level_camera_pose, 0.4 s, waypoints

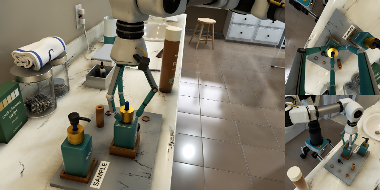R -17 349 485, 0 100 0, -99 0 11, 45, tips 0 -29 200, 25 15 199, -25 14 199. Base. Camera 497, 4 52 85, 100 -7 0
R496587371500600500401500511045t500500500i500500500m500500500 B500500500

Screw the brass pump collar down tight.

R495587371500600500434500425045t500501499
